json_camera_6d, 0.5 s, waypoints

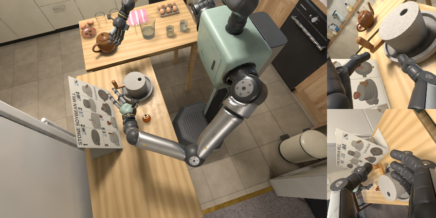R -313 -415 1088, -47 82 32, 19 -26 95, 33, tips 0 -26 145, 23 24 147, 0 24 147, -23 25 146. L -216 -64 1037, -23 -69 68, 73 34 59, 51, tips 0 40 145, 23 -100 132, 0 -29 147, -23 -102 129. Base. Camera 1065, -4 -41 -91
{"right": {"position": [-0.313, -0.415, 1.088], "rotation": [-0.860, -0.510, 0.030, 0.190, -0.265, 0.945], "gripper": 0.033, "thumb": [0.000, -0.026, 0.145], "index": [0.023, 0.024, 0.147], "middle": [0.000, 0.024, 0.147], "ring": [-0.023, 0.025, 0.146]}, "left": {"position": [-0.216, -0.064, 1.037], "rotation": [0.645, -0.634, -0.426, 0.729, 0.344, 0.592], "gripper": 0.051, "thumb": [0.000, 0.040, 0.145], "index": [0.023, -0.100, 0.132], "middle": [0.000, -0.029, 0.147], "ring": [-0.023, -0.102, 0.129]}, "base": [0.000, 0.000, 0.000]}

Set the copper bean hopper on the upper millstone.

{"right": {"position": [-0.313, -0.415, 1.088], "rotation": [-0.860, -0.510, 0.030, 0.190, -0.266, 0.945], "gripper": 0.033, "thumb": [0.000, -0.026, 0.145], "index": [0.023, 0.024, 0.146], "middle": [0.000, 0.024, 0.147], "ring": [-0.023, 0.024, 0.147]}, "left": {"position": [-0.194, -0.049, 1.034], "rotation": [0.845, -0.511, -0.159, 0.499, 0.646, 0.577], "gripper": 0.040, "thumb": [0.000, 0.031, 0.145], "index": [0.023, -0.102, 0.129], "middle": [0.000, -0.026, 0.146], "ring": [-0.023, -0.102, 0.129]}, "base": [0.000, 0.000, 0.000]}
